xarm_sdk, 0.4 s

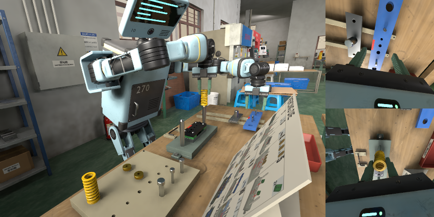R 407 81 215, 0 0 -100, 94 34 0, 33. L 586 333 98, 0 0 -100, 100 9 0, 72. Base. Camera 784 -653 377, -64 71 -28, 75 66 -6
right.set_servo_cartesian([407.4, 80.9, 214.9, 179.9, 0.2, 110.0])
right.set_gripper_position(257)
left.set_servo_cartesian([586.4, 333.0, 97.5, -180.0, -0.2, 95.1])
left.set_gripper_position(556)
base.move(0.0, 0.0, 0.0)

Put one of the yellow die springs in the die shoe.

right.set_servo_cartesian([408.3, 82.4, 176.3, 180.3, 0.4, 110.0])
right.set_gripper_position(0)
left.set_servo_cartesian([586.5, 333.0, 97.2, -180.0, -0.1, 95.1])
